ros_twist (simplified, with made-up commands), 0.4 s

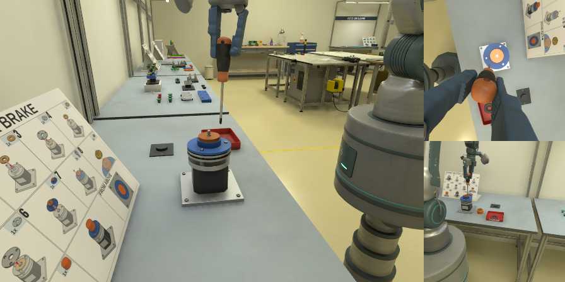R 546 175 332, 2 18 -98, 99 -13 0, 31. Base. Camera 437 813 376, 18 -91 -38, -98 -19 0

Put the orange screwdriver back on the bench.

twist: {linear: {x: 0.096, y: -0.160, z: -0.057}, angular: {x: 0.23, y: -0.68, z: 1.61}}
gripper: {position: 0.022}
cmd_vel: {linear: {x: 0.000, y: 0.000}, angular: {z: 0.000}}
